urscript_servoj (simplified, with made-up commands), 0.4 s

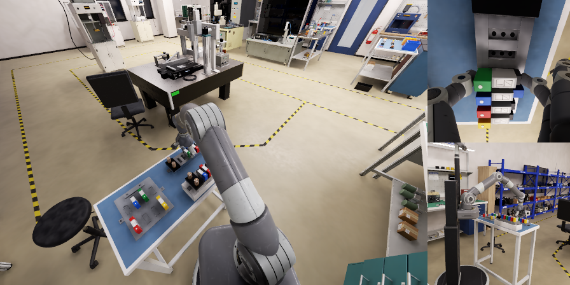R joints -23 49 -4 79 -10 57 -36, 680 236 57, 4 3 -100, 78 62 5, 68, tips 0 -47 175, 30 102 174, 0 45 177, -30 100 174. Torso joints 794. Base. Camera 18 145 809, 69 -10 -72, -14 -99 0
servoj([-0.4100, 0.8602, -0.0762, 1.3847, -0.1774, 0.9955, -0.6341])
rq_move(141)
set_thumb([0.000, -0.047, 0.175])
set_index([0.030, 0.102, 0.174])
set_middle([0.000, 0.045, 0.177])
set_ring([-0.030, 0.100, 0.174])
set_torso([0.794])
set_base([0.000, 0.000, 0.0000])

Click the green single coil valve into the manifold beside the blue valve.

servoj([-0.4079, 0.8947, -0.0729, 1.3747, -0.1707, 0.9716, -0.6263])
rq_move(165)
set_thumb([0.000, -0.001, 0.160])
set_index([0.030, 0.107, 0.171])
set_middle([0.000, -0.020, 0.148])
set_base([0.000, 0.000, -0.0001])
